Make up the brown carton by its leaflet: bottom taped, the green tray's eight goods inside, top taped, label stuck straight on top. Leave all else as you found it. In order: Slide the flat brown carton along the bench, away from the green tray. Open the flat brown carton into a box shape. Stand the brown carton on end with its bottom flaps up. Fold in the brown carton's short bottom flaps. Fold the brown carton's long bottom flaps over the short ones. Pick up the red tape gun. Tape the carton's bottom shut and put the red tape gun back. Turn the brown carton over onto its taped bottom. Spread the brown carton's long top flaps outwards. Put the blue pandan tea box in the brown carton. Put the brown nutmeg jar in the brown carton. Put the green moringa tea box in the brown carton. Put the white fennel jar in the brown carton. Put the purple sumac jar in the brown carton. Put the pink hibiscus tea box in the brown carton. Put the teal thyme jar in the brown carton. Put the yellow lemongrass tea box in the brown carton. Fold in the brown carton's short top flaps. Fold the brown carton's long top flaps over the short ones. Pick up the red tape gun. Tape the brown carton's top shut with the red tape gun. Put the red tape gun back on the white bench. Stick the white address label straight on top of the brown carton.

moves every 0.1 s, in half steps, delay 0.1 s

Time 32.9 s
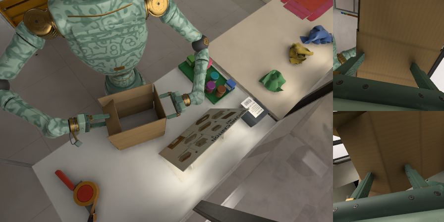C567 R439710328587538531464592488075e332670348 L498719347406499467533501406110e554692432

R516506507488500533500
R516506507488500533500e524458469
R516508507490498533500e528458468
R514510505490500531500e536464468
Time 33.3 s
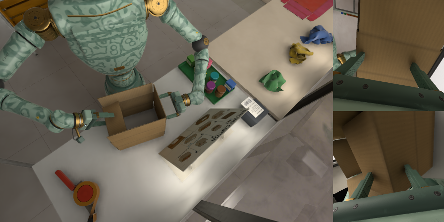C567 R441711329572564526440577479076e336659341 L498719347406499467533501406110e554692432

R514510505488500531500
R514510505488500529500
R512508505490500525500
R510508503493500522500
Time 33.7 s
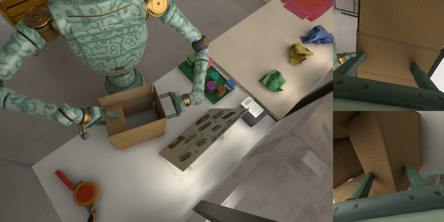C567 R443713329557579521425561474076e341654337 L498719347406499467533501406110e554692432

R508504502495500512500
R506502502
hold
hold
L502506502
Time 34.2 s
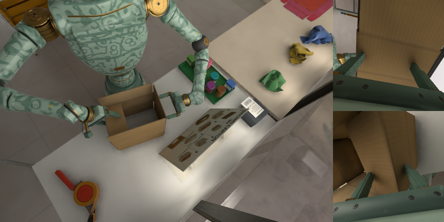C567 R443713329551584518420554472076e346651334 L498719347406499467533501406110e554692432

L514504507498498496500
L528492508493504490500
L534478508487510481500
L526472504483514477500
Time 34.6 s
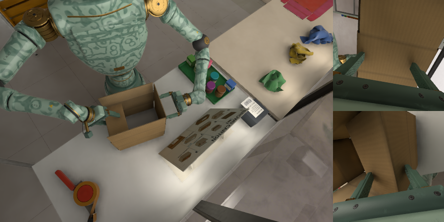C567 R443713329551584518421554472076e346651334 L501719348405502468532497405110e555690432

L518470499481516475500
L516468497479518475500
L518468499480518473500
L516468499482518473500
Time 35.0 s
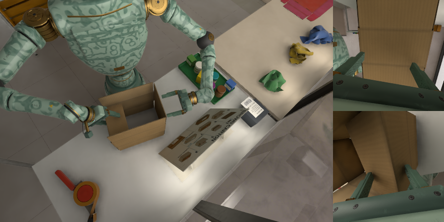C567 R444713329551584518421555472076e346651334 L506712348404518479517477404110e560681429

L516468497481518475500
L518468497479518475500
L518468497479516475500
L518468497481516475500
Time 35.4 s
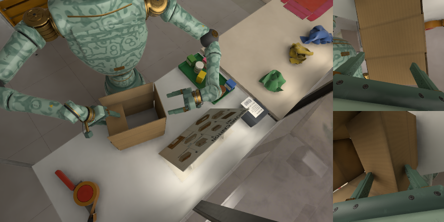C567 R444713329551584518421555472076e346651334 L510706347406532487500463407110e562676426

L518468497481518475500
L518468495479518475500
L518468495479518475500
L518468495481518475500
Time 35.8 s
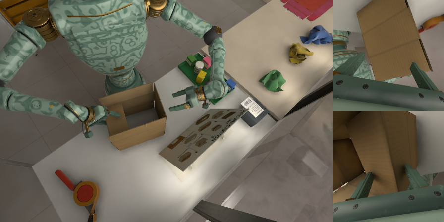C567 R444713329551584518421555472076e346651334 L514698346414550493477450416110e564667422

L518468495481516475500
L514470495479516475500
L510470495479518475500
L499474490481518475500
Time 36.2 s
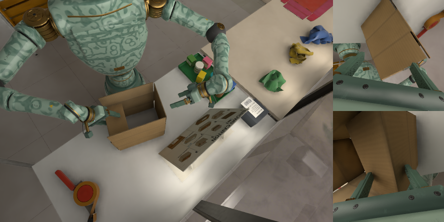C567 R444713329551584518421555472076e346651334 L518692345423564495459445427110e565662420

L485480485481516475500
L469486482479516475500
L455490479479516475500
L447492479481516475500
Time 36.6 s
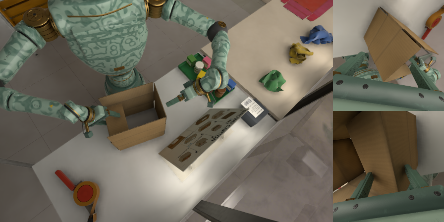C567 R444713329552584518421555472076e346651334 L514687341438578494438446444110e564656414

L445496477481518475500
L443498477479518475500
L443498479479516475500
L445494479483512481500
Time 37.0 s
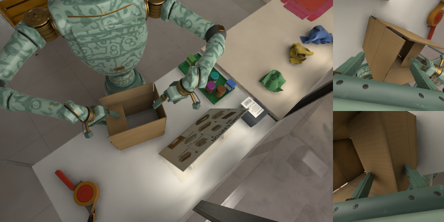C567 R444713329552584518421555472076e346651334 L501687336453588489421453461110e559653404

L447492479489510487500
L449490481494506494500
L449494483
L451502483
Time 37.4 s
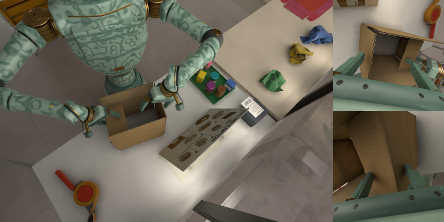C567 R444713329552584518421555472076e346651334 L490685332460591485415458469110e553651396

L451510483
L453518485
L455526485
L461534488
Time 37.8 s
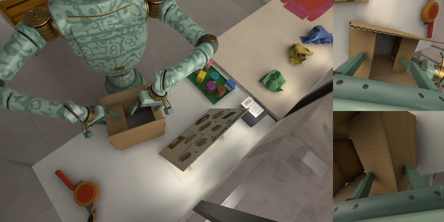C567 R443713329552584518421555472076e346651334 L480688328461591485415458469110e547653389

L465540488500500500500
L471546490504498494500
L478550493507498488500
L484548495511500481500
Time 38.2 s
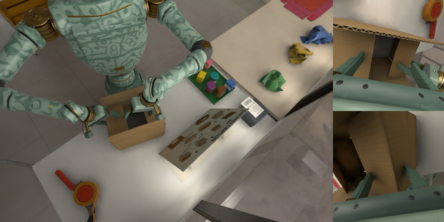C567 R444713329551584518421554472076e346651334 L474696326463592487414461468110e543656386

L488542497517502475500
L490534497520502471500
L494528500518502471500
L496522502516502475500
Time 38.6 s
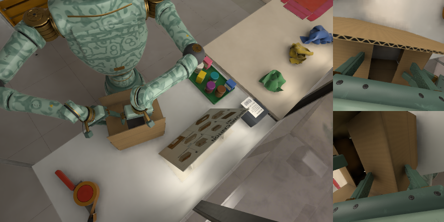C567 R444713329551584518421554472076e346651334 L471705325485599500407486466110e529650376

L498518502513500481500
L500512502507500490500
hold
hold
